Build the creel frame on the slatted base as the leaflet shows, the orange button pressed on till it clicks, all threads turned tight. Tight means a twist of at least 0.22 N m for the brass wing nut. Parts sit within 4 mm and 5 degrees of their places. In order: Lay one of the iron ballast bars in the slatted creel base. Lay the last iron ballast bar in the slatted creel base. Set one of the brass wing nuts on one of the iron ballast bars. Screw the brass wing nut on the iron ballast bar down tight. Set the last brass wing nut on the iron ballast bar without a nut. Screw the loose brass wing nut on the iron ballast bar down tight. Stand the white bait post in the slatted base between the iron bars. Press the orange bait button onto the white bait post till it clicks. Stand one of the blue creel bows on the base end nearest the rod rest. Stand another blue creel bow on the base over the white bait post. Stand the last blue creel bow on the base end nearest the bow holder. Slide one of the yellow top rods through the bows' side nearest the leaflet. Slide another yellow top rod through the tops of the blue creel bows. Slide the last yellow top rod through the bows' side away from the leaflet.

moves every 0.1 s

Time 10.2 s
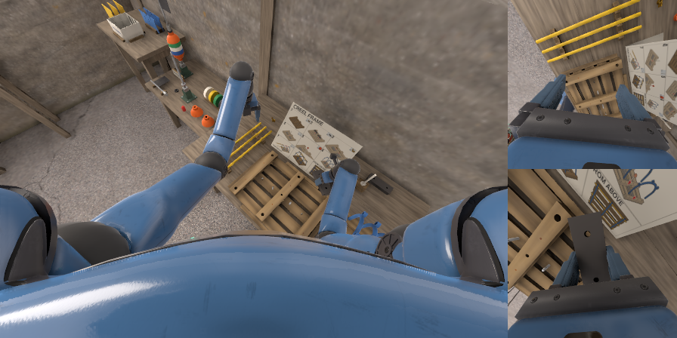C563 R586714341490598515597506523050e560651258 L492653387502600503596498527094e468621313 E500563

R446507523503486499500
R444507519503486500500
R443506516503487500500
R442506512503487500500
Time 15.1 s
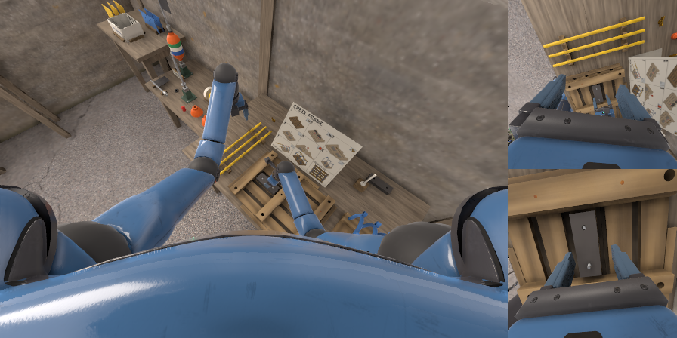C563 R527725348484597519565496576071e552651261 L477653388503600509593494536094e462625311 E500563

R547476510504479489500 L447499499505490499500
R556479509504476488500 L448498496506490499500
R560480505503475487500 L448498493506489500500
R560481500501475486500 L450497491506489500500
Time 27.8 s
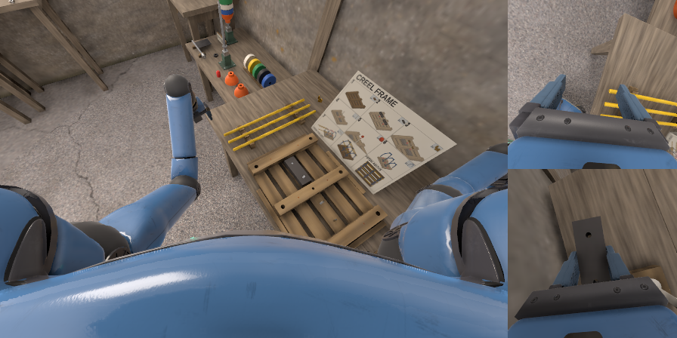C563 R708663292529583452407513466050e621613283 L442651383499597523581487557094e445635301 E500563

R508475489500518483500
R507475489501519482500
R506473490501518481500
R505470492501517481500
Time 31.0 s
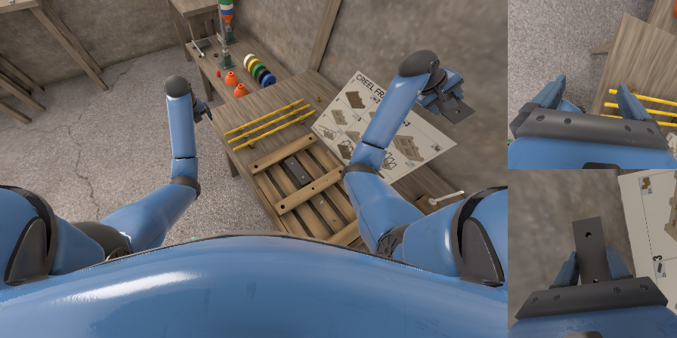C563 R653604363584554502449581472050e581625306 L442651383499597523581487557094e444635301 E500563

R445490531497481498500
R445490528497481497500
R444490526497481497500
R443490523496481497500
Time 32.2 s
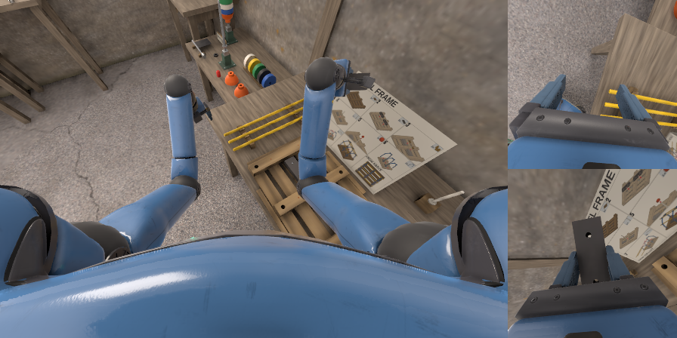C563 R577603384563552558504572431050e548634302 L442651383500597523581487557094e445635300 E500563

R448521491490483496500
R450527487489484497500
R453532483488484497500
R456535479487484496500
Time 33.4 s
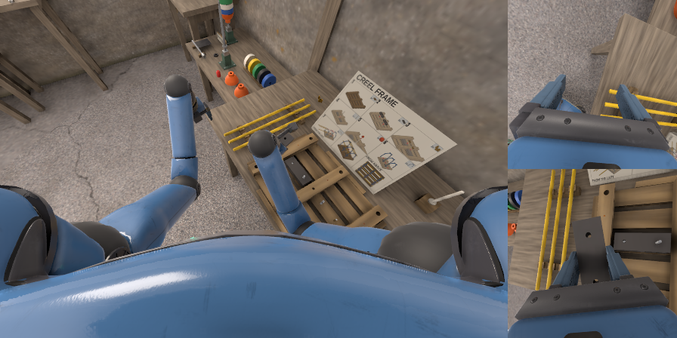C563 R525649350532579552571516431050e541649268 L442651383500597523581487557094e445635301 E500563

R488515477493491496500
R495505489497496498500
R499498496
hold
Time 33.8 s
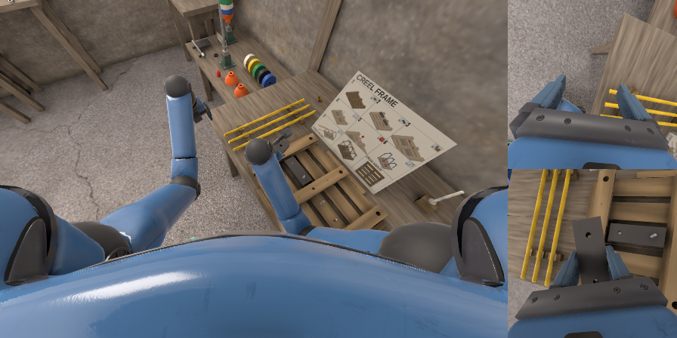C563 R522652346531581549575511435050e542650264 L442651383500597523581487557094e445635301 E500563

hold
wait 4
R499496498501500501500 B500501499
B500503495
B501506489
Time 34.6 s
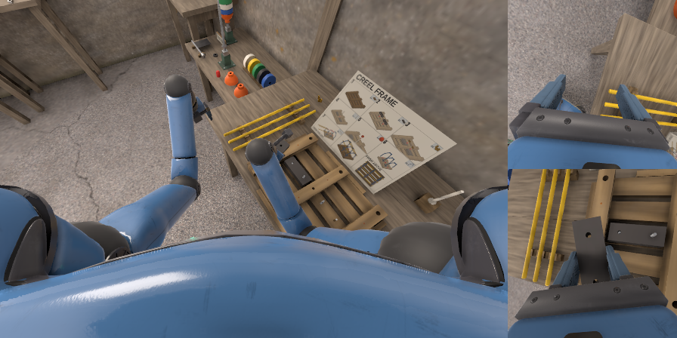C563 R522652346530581550575512435050e542650264 L442651383500597523581487557094e445635301 E500563

B501509482
B502512477
B502516471
B503519466
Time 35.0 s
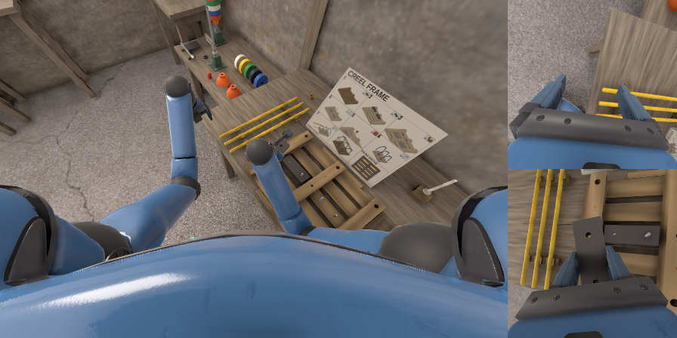C563 R522652346530581550575512435050e542650264 L442651383500597523581487557094e445635301 E500563

B503521460
B504523456
B504526451
B504529446
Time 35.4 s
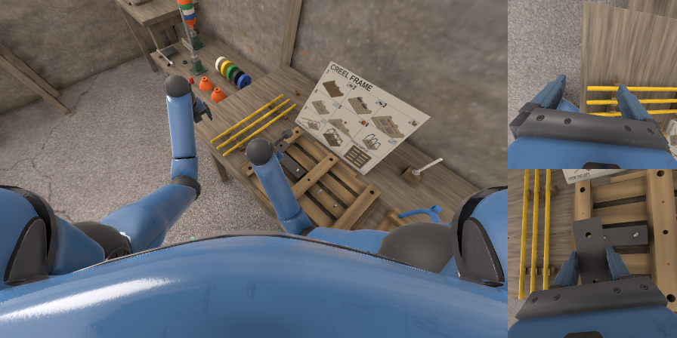C563 R522652346530581550575512435050e542650264 L442651383500597523581487557094e445635301 E500563

B505531441
B506533437
B506534434
B507536430
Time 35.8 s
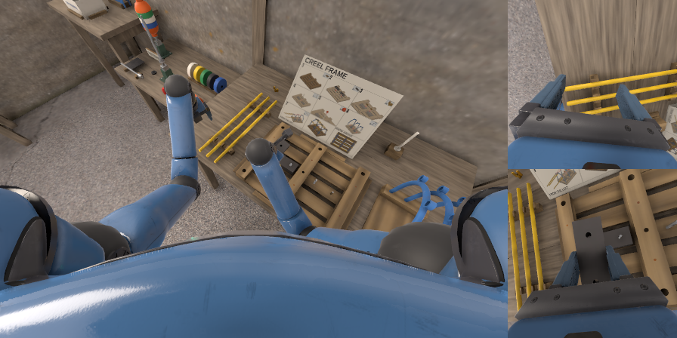C563 R522652346530581550575512435050e543650264 L442651383500597523581487557094e445635301 E500563

B507538427
B507540425
B507541423
B508542421
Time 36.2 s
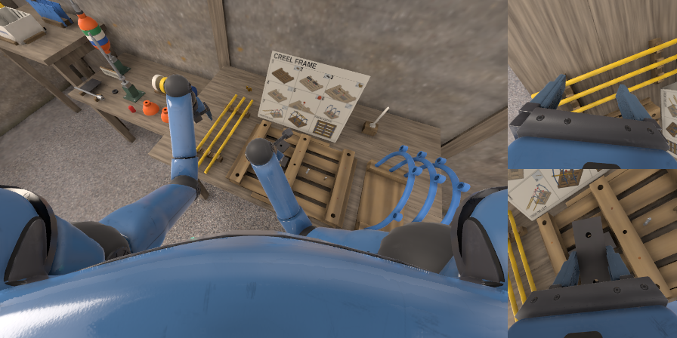C563 R522652346530581550575512435050e543650264 L442651383500597523581487557094e445635301 E500563

B508542419
R500497500 B509543417
B509543417
B508543417
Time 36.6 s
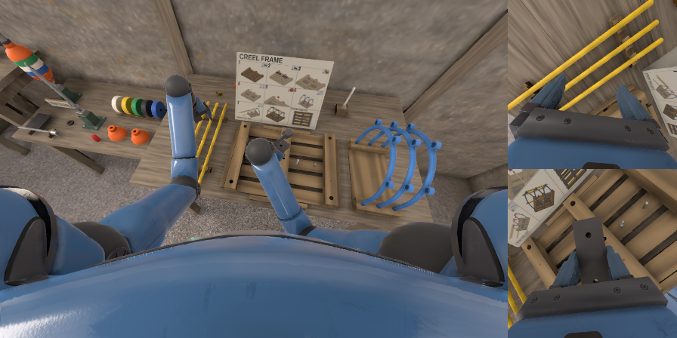C563 R522652346530581550575512435050e543650264 L442651383500597523581487557094e445635301 E500563

B508543418
B508543418
B508542419
B508541420
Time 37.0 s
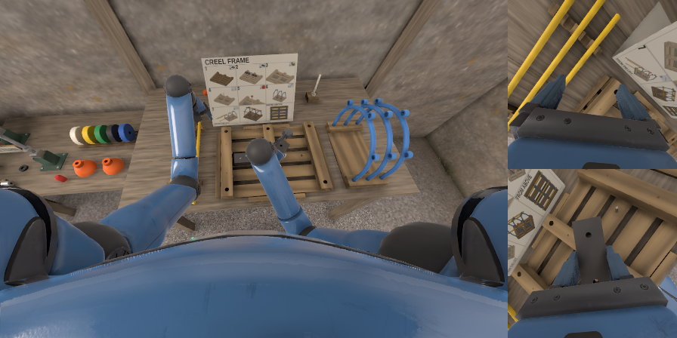C563 R523652346530581550575512435050e543650264 L442651383500597523581487557094e445635301 E500563

B508541422
B507540425
B506538427
B506536430
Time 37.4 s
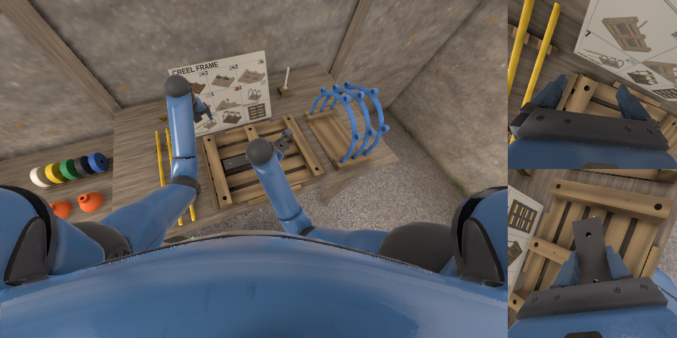C563 R523652346530581550575512435050e543650264 L442652383500597523581487557094e445635301 E500563

B506535434
B506533438
B505531441
B505528445
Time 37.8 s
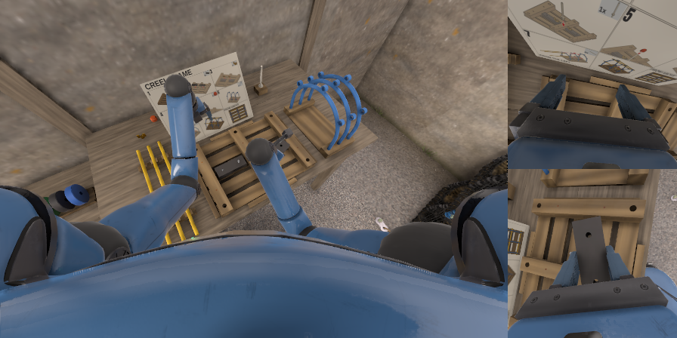C563 R523652346530581550575512435050e543650264 L442652383500597523581487557094e445635300 E500563

B504526451
B503523456
B503521460
B503518465
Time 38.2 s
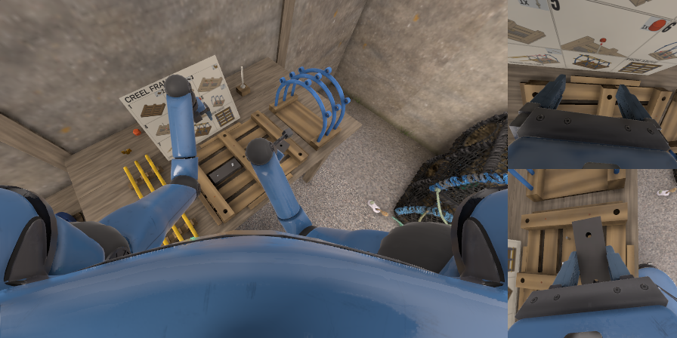C563 R523652346530581550575512435050e543650264 L442651383500597523581487557094e445635301 E500563

B502515471
B501512477
B501510483
B501506488
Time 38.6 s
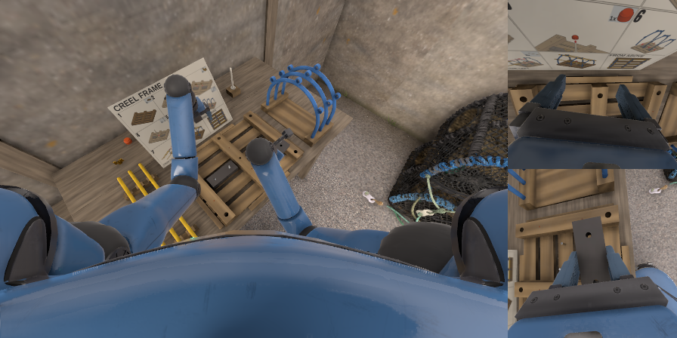C563 R523652346530581550575512435050e543650264 L442651383500597523581487557094e445635300 E500563

B501503494
hold
hold
hold
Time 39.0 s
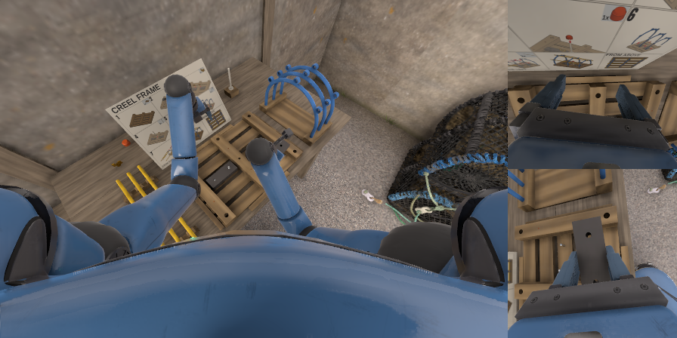C563 R522652346530581550575512435050e543650263 L442652383500597523581487557094e445635300 E500563

hold
R498497500
R492502508499501499500
R485508518497502499500
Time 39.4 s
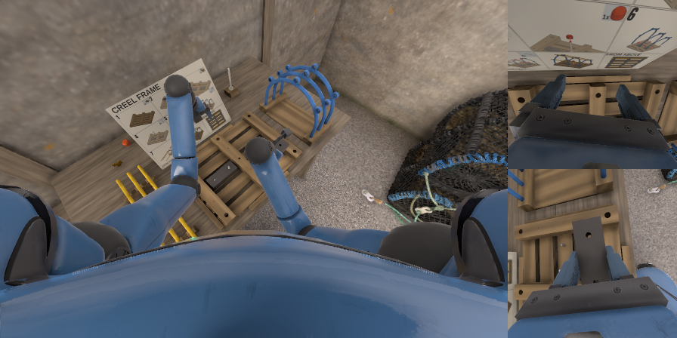C563 R521653348531582549575511434050e541649265 L442651383500597523581487557094e445635301 E500563

R478512526496502499500
R475513530496502499500
R475513531495502499500
R476511528495503499500
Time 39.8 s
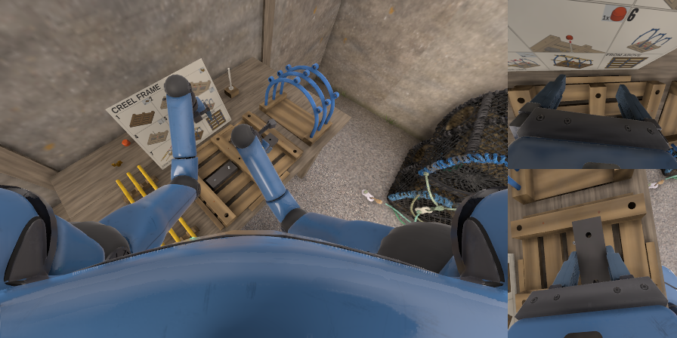C563 R511660361534585541572504431050e533644277 L442652383500597523581487557094e445635300 E500563

R481508522496503499500
R485505516498501500500
R491501510499501500500
R496498504
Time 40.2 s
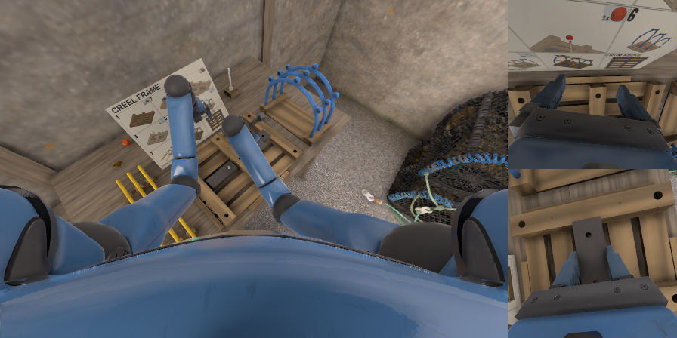C563 R505665369536586536570500429050e527639286 L442652383500597523581487557094e445635300 E500563

R498496500
R499496499
hold
R499496499
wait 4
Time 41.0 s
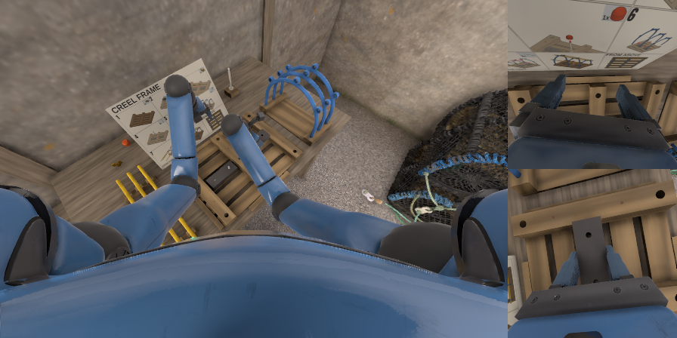C563 R504665370536586535570500428050e527638286 L442651383500597523581487557094e445635300 E500563

R500500498
R500505498500500499500
R500508498
R499507499
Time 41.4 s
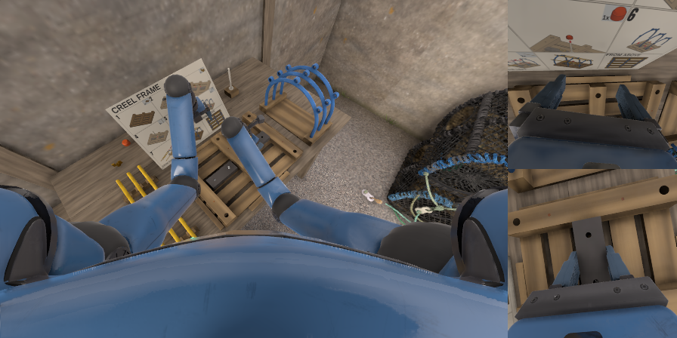C563 R504669370537586535570499428050e527639286 L442652383500597523581487557094e445635300 E500563

R499507499
R500506498500500500500
R500502498
hold
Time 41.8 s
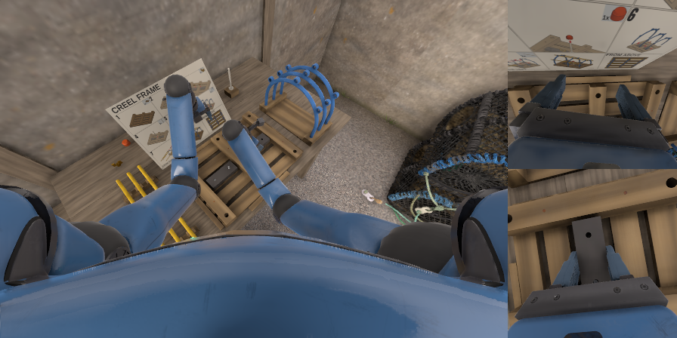C563 R504672370536586535570499428050e528639285 L442651383500597523581487557094e445635300 E500563

hold
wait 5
R500504499
R500513499500500500516
R500509499
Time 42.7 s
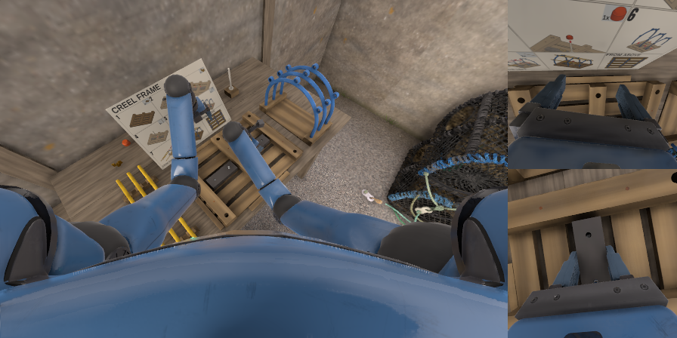C563 R505676370536587534570499428050e528640285 L442651383500597523581487557094e445635301 E500563

hold
hold
hold
R501501499
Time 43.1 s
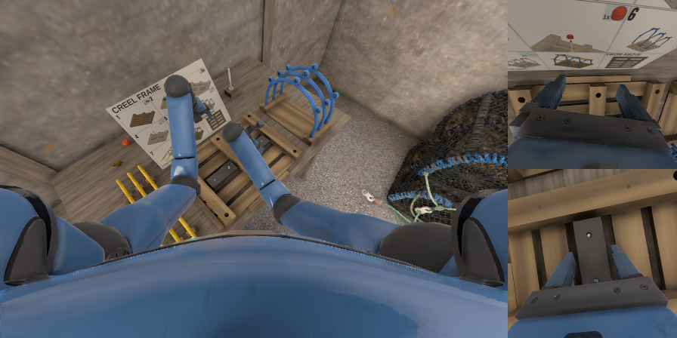C563 R504676370536586535570500428066e528640285 L442651383500597523581487557094e445635301 E500563

hold
hold
hold
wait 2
R500501500
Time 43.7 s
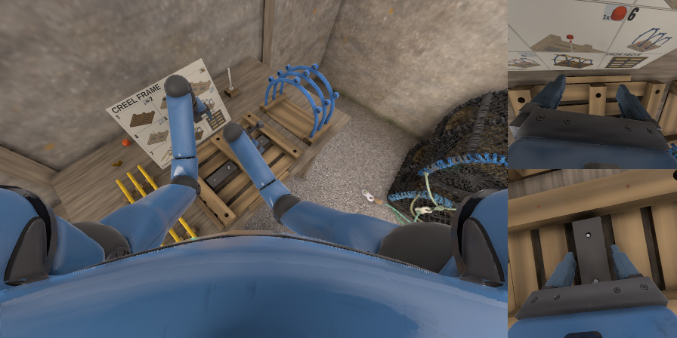C563 R504676370536586535570499428066e528640285 L442651383500597523581487557094e445635301 E500563

hold
hold
hold
R498486498 L502488516508494494462
R498472496 L503474533517488487500
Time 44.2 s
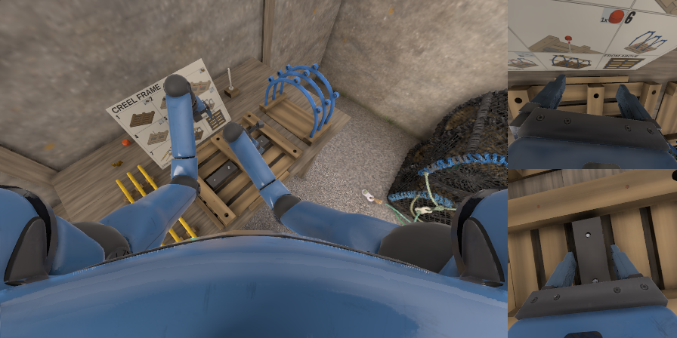C563 R504674370536586535570499428066e528639285 L443649386502596528578481559094e444635301 E500563

R507465497503500500500 L503462541521484482500
R520463498505501500500 L503455542523482479500
R533464497506502499500 L501449540522482476500
R542465495508503499500 L497448534520481475500
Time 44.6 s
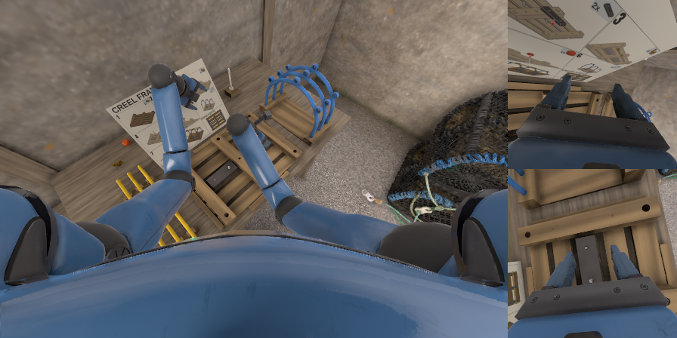C563 R510660369536585539569503428066e531641284 L444633402516581556554445564076e441632305 E500563

R545467493509503498500 L489451527516479474500
R545467492508504498500 L481456521511478473500
R544467491508504498500 L471462516507476471500
R544467491508504497500 L463468512503474470500
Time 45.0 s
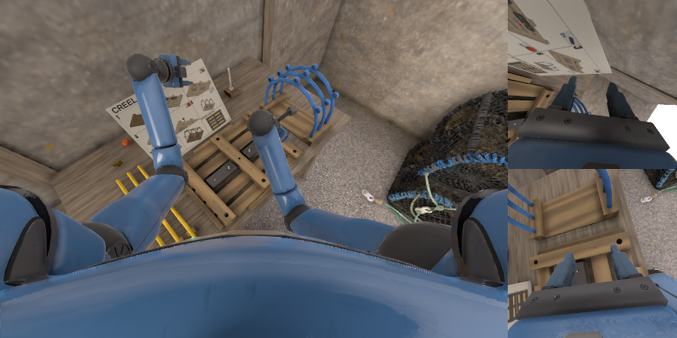C563 R529645365540578548566512426066e538645279 L438613414522559578505420559056e435629308 E500563

R545468491507505497500 L456476507499471469500
R545467491507506497500 L450482503497468467500
R545467490508506497500 L444488498496466466500
R544468489508506496500 L440491494495464465500
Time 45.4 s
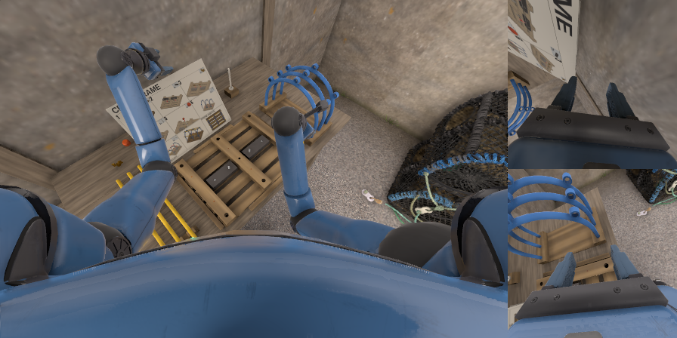C563 R552628360547570554560519422066e543646278 L413602416509552585434439544056e427625309 E500563

R537473488506505496500 L438493491496463465500
R528480489504504497500 L438494488497463466500
R515489494 L440496485499463466500
R504496499501501499500 L442498484501464466500
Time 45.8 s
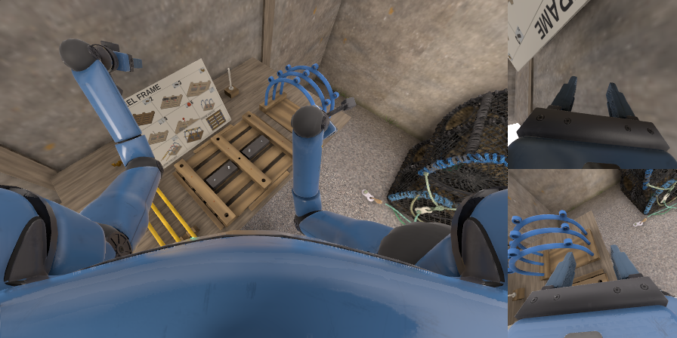C563 R564619356553564555556522420066e546646279 L386600411490556582401487497056e417621310 E500563

L444503482501465467500
L447508480501467469500
L451514478501470470500
L454520476500471470500
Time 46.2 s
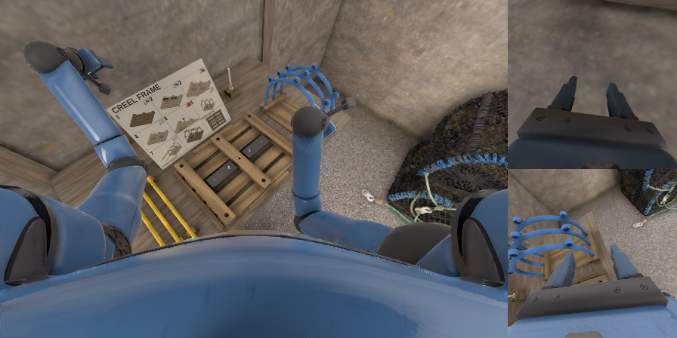C563 R564619356553564556556522420066e546646278 L362603402479563575420534450056e408618307 E500563

L457526475499473471500
L461531474499475471500
L466536473498477470500
L472539474498478470500
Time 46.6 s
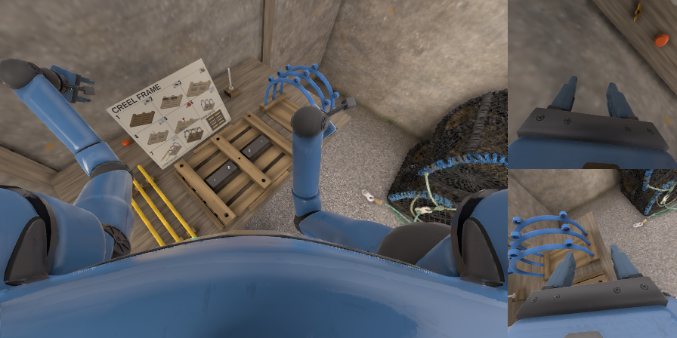C563 R564619356553564556556522420066e546646278 L344617391484574565468558426056e399616302 E500563

L481539479499477470500
L490540484500477470500
L500539491501477470500
L508539497501476469500
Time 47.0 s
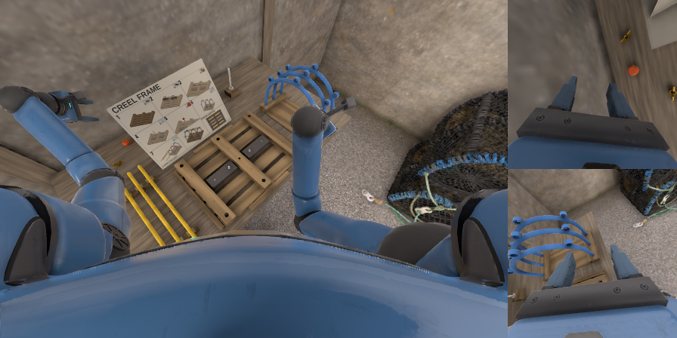C563 R564619356553564556556522420066e546646279 L339635384498579562524560424056e395618297 E500563

L517539505501475468500
L525540511501475468500
L533540515500475467500
L537539517500475467500
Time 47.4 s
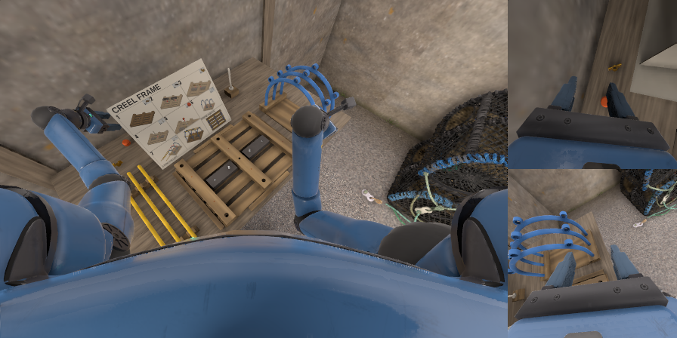C563 R564619356553564556556522420066e546646278 L350654388513576564575534444056e399622295 E500563

L533533515499478471500
L526526510498483477500
L516515505499489486500
R500500499 L508508502499495493500
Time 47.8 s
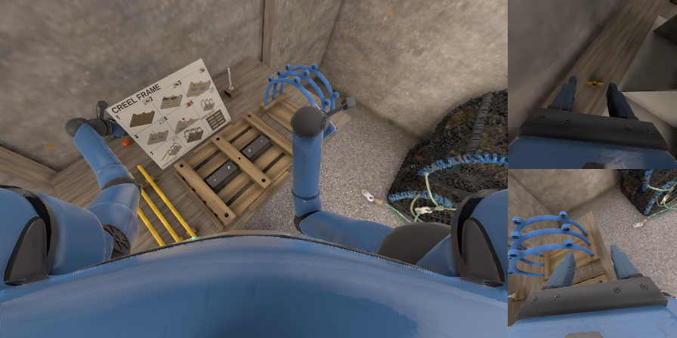C563 R564619356553564556556522420066e546646278 L361665393521571567594503467056e403626295 E500563

L503502501500498497500
L501500500500499499500
L500500500
hold
hold
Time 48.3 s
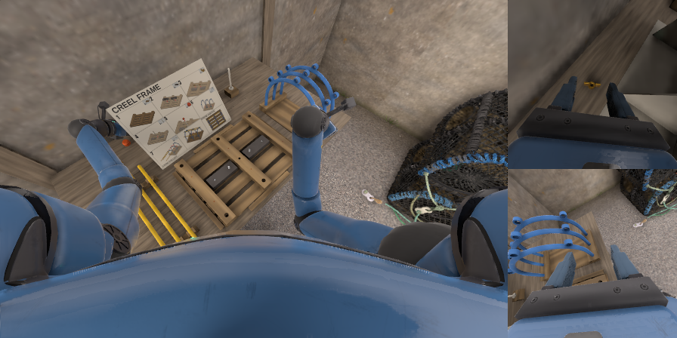C563 R564619356553564556556522420066e546646278 L362666393522571567595500469056e404626295 E500563

hold
L502505502500499500500
L504512506500498500500
L505517508500497500500
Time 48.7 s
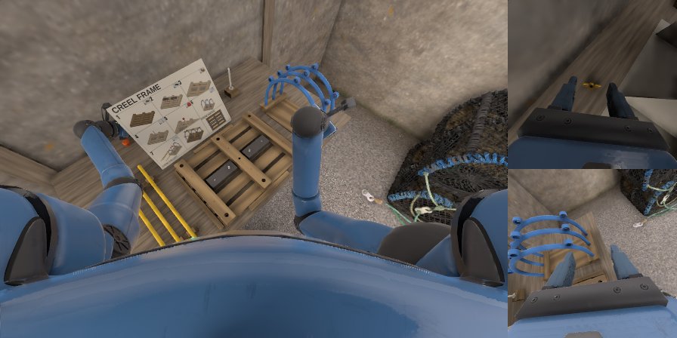C563 R564619356553564556556522420066e546646278 L363670395521571568596500471056e404626295 E500563

L504518509
L504519509500499500500
L503517509500499500460
L502511506500499500460
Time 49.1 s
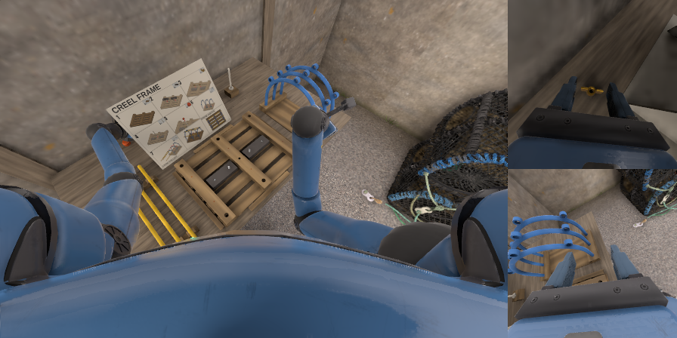C563 R564619356553564556556522420066e546646278 L365678399519571568596500473056e404624298 E500563

L501504502500500500460
L500500500500500500460
L500500500500500500460
hold
hold
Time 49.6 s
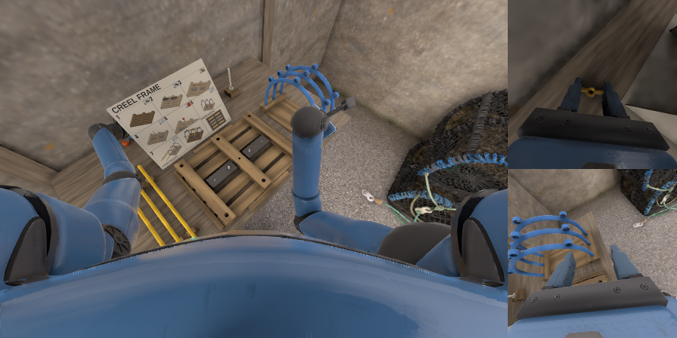C563 R564619356553564556556522420066e546646278 L365679399519571568596500473039e404623299 E500563

hold
hold
L500487499
L499472500501499500500
L494459501506496496500
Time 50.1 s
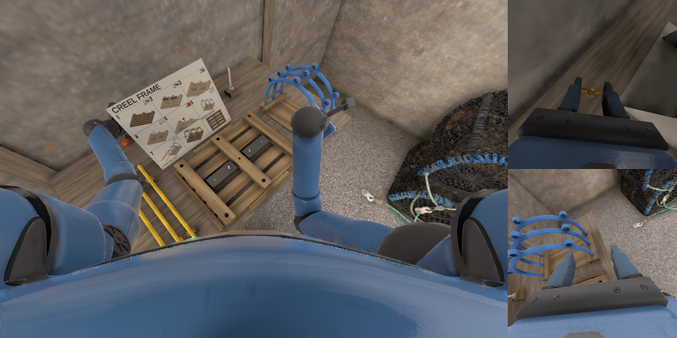C563 R564619356553564556556522420066e546646278 L364670400519569570597500474039e405625298 E500563

L488452500512492492500
L482446497519487488500
L478443493523485485500
L478442487524486484500
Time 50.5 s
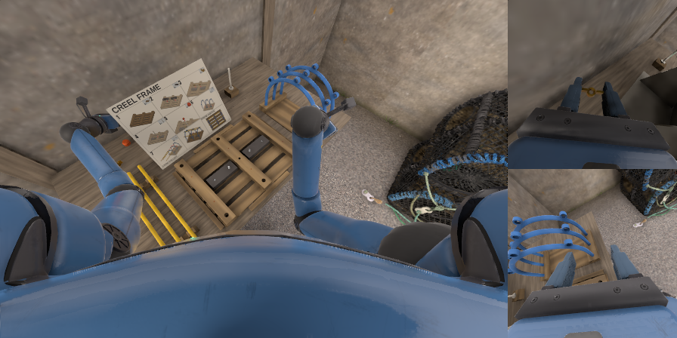C563 R564619356553564556556522420066e546646278 L356646397514543589599485491039e405630291 E500563

L480442483524488484500
L482443478523490484500
L484443474522491485500
L486445471521493486500
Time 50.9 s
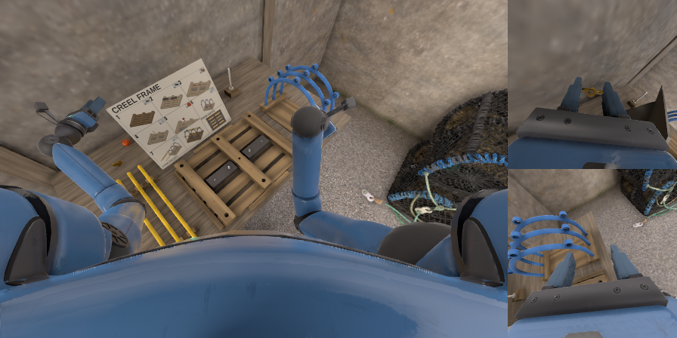C563 R564619356553564556556522420066e546646278 L349621387506509599593464498039e406635281 E500563

L489447468521495486500
L492449465520496487500
L496453464519497488500
L503462468516500491500
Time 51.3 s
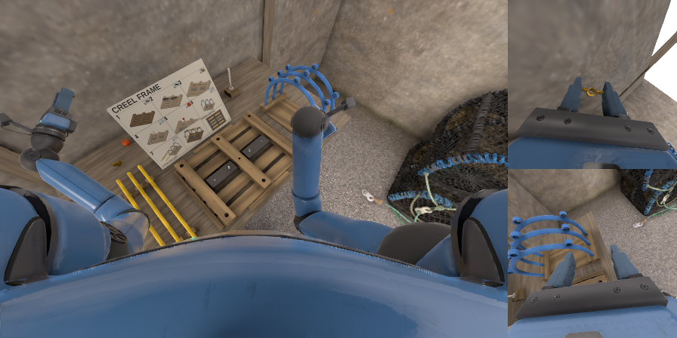C563 R564619356553564556556522420066e546646278 L346600372500480598585449490039e408639274 E500563

L509472473512502493500
L517482480508504496500
L524491487505505500500
L531501493501507503500
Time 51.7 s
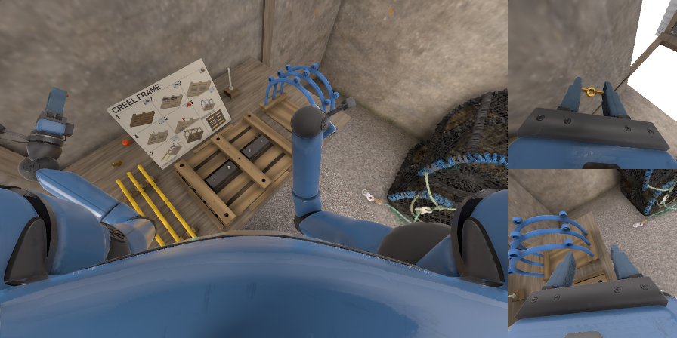C563 R564619356553564556556522420066e546646278 L355593364505470595582447479039e413643269 E500563

L537510499497509506500
L543520504493510509500
L547529507490511511500
L549534506489513512500
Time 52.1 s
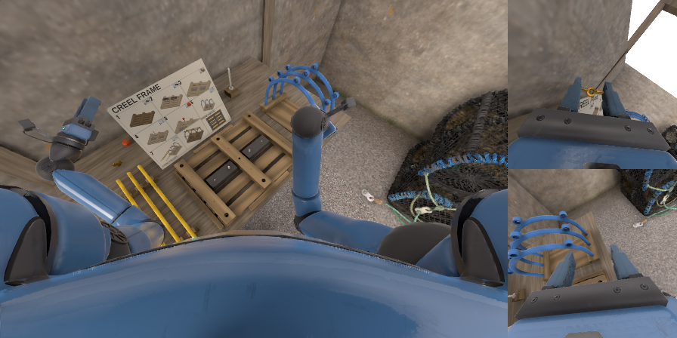C563 R564619356553564556556522420066e546646278 L375604366524483596585456471039e419646267 E500563

L550536503489513513500
L550538501488513513500
L549539500488513513500
L549541500487513513500
